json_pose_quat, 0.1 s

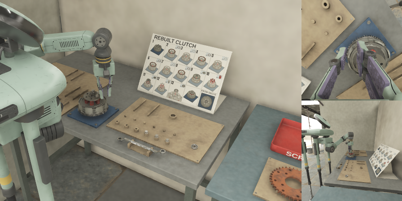R 556 21 131, 0 0 -100, -79 61 0, 21. Base. Camera -301 -855 856, 68 50 -53, 61 -79 3
{"arm": {"position": [0.556, 0.021, 0.131], "rotation": [0.000, 0.442, -0.897, 0.000], "gripper": 0.021}, "base": [0.000, 0.000, 0.000]}

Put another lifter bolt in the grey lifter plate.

{"arm": {"position": [0.559, -0.036, 0.119], "rotation": [0.000, 0.513, -0.858, 0.001]}}
